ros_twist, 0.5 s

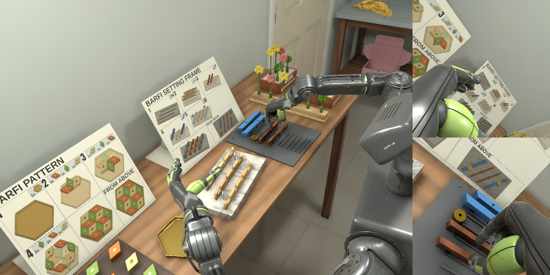R 468 -413 76, 0 -1 -100, 99 -13 0, 6, tips 15 32 124, 15 62 126, 7 43 74, -10 40 66, -21 39 59. L 482 130 293, 8 -99 11, -99 -7 9, 96, tips 15 12 123, 21 -106 124, 4 -106 125, -13 -107 122, -28 -104 102. Base. Camera 68 756 932, 42 -69 -59, -88 -48 -7

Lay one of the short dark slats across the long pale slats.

right_twist: {linear: {x: 0.001, y: -0.002, z: -0.026}, angular: {x: 0.01, y: 0.02, z: 0.01}}
right_gripper: {position: 0.006}
right_thumb: {thumb_x: 0.000, thumb_y: 0.000, thumb_z: 0.000}
right_index: {index_x: 0.000, index_y: 0.000, index_z: 0.000}
right_middle: {middle_x: 0.000, middle_y: 0.000, middle_z: 0.000}
right_ring: {ring_x: 0.000, ring_y: 0.000, ring_z: 0.000}
right_little: {little_x: 0.000, little_y: 0.000, little_z: 0.000}
left_twist: {linear: {x: 0.000, y: 0.000, z: 0.000}, angular: {x: 0.00, y: 0.00, z: 0.00}}
left_gripper: {position: 0.096}
left_thumb: {thumb_x: 0.000, thumb_y: 0.000, thumb_z: 0.000}
left_index: {index_x: 0.000, index_y: 0.000, index_z: 0.000}
left_middle: {middle_x: 0.000, middle_y: 0.000, middle_z: 0.000}
left_ring: {ring_x: 0.000, ring_y: 0.000, ring_z: 0.000}
left_little: {little_x: 0.000, little_y: 0.000, little_z: 0.000}
cmd_vel: {linear: {x: 0.000, y: 0.000}, angular: {z: 0.000}}
